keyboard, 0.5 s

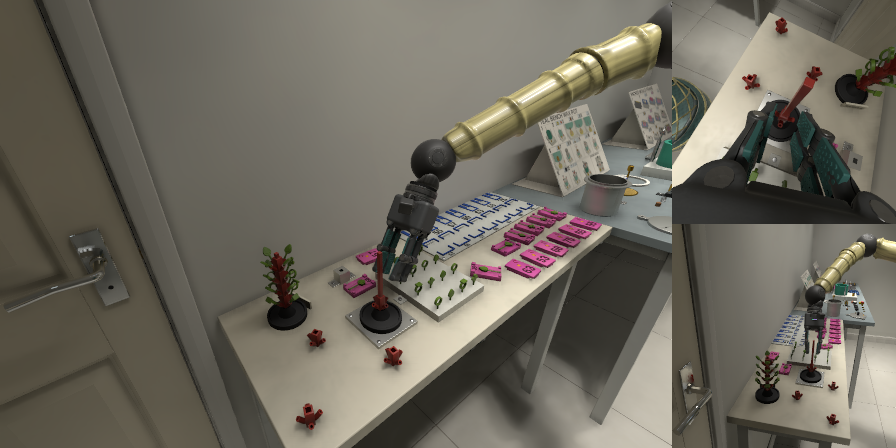R 87 385 533, -41 83 -38, -68 0 73, 30. Camera 506, -3 46 89, 100 7 0

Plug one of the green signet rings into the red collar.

> d45 r2 w22 i8 q50 l3
